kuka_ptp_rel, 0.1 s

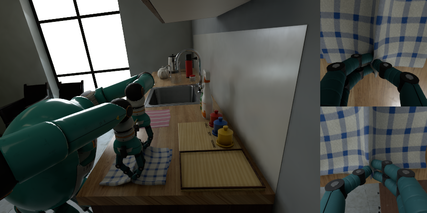R joints 137 81 -93 127 112 -82 74, 400 -184 41, 0 2 -100, 100 -4 0, 0, tips 0 -11 145, 12 4 147, -12 4 146. L joints 125 42 -71 108 -75 93 -87, 406 -14 43, 0 -1 -100, -100 1 0, 0, tips 0 6 144, 12 -9 146, -12 -7 146. Torso joints 378. Base. Camera 570 -633 456, -11 92 -37, 99 7 -11

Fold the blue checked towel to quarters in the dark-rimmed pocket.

R: PTP_REL {A1 0.79, A2 -0.01, A3 0.78, A4 -0.92, A5 1.20, A6 -1.30, A7 -0.44}
L: PTP_REL {A1 0.93, A2 -0.21, A3 0.62, A4 -0.93, A5 0.94, A6 0.83, A7 0.26}
